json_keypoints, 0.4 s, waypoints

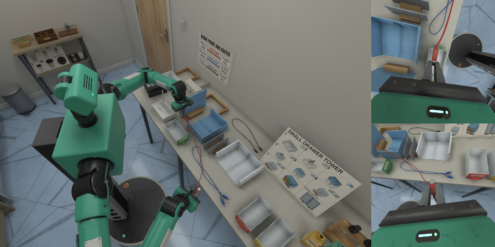R 466 -248 255, 54 46 -71, 65 -76 0, 13. L 474 248 250, 8 -15 -98, -89 -45 -1, 7. Base. Camera 387 -578 1190, 8 63 -77, 99 -14 -2
{"right": {"points": [402.0, -303.7, 340.2, 455.6, -235.7, 255.4, 477.3, -261.0, 255.4]}, "left": {"points": [463.4, 266.3, 368.4, 461.6, 241.8, 250.1, 485.6, 253.8, 250.3]}, "base": [0.0, 0.0, 0.000]}

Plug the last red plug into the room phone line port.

{"right": {"points": [399.8, -312.0, 341.8, 457.6, -249.2, 256.8, 470.7, -264.4, 256.8]}, "left": {"points": [463.0, 271.1, 380.1, 464.0, 248.1, 261.9, 481.9, 257.0, 262.0]}}
